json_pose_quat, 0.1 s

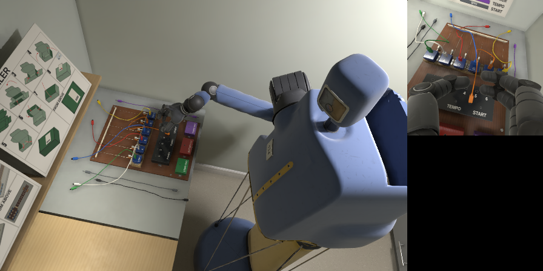R 520 -510 155, 63 -9 -77, -3 -100 9, 19, tips 0 -21 159, 15 20 160, -15 20 160. Base. Camera 511 478 1557, -13 -54 -83, -99 5 12
{"arm": {"position": [0.520, -0.510, 0.155], "rotation": [0.049, 0.942, 0.002, 0.333], "gripper": 0.019, "thumb": [0.000, -0.021, 0.159], "index": [0.015, 0.020, 0.160], "middle": [-0.015, 0.020, 0.160]}, "base": [0.000, 0.000, 0.000]}

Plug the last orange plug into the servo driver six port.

{"arm": {"position": [0.509, -0.510, 0.143], "rotation": [0.031, 0.953, 0.016, 0.302], "middle": [-0.015, 0.021, 0.160]}}
